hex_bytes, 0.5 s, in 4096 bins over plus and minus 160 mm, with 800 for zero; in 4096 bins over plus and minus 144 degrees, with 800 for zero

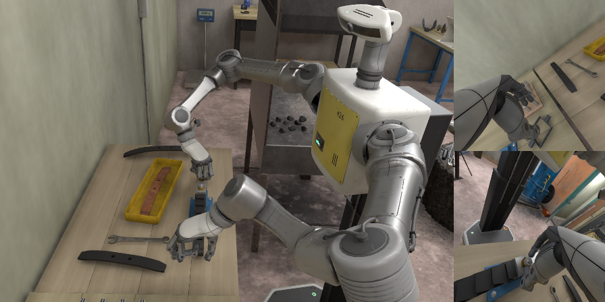R -55 791 1115, -1 100 -1, 71 -1 -71, 11, tips 16 31 122, 18 70 123, 7 47 80, -11 44 71. L -47 705 659, 0 100 0, 100 0 2, 50, tips 13 -17 134, 26 -84 135, 7 -84 135, -11 -44 72. Base. Camera 939, 3 52 86, 100 -5 0

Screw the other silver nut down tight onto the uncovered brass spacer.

81181D7F580180346BE3D8008008008008008008008008008008008007FB801800800800800836800800800800800800800800800800800800800800800
